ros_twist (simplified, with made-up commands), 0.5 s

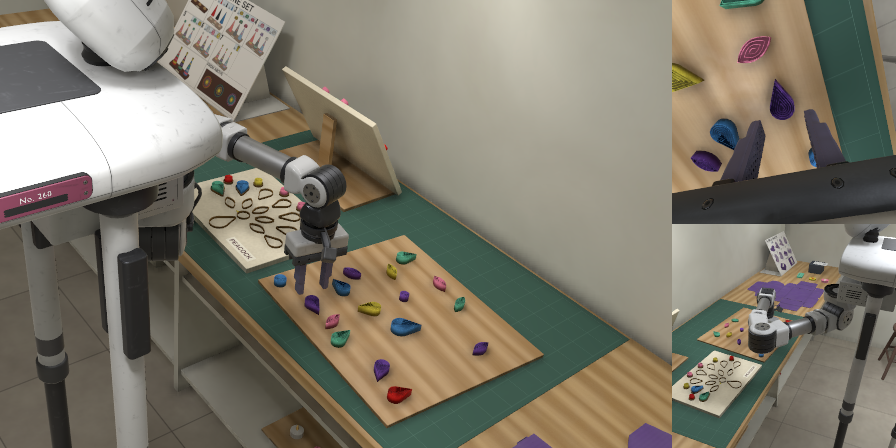R 563 -42 858, 1 0 -100, -98 21 -1, 42. Base. Camera -296 -977 1843, 58 60 -55, 77 -63 11

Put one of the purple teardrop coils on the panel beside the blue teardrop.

twist: {linear: {x: -0.003, y: -0.012, z: -0.011}, angular: {x: 0.01, y: -0.01, z: 0.03}}
gripper: {position: 0.042}
cmd_vel: {linear: {x: 0.000, y: 0.000}, angular: {z: 0.000}}
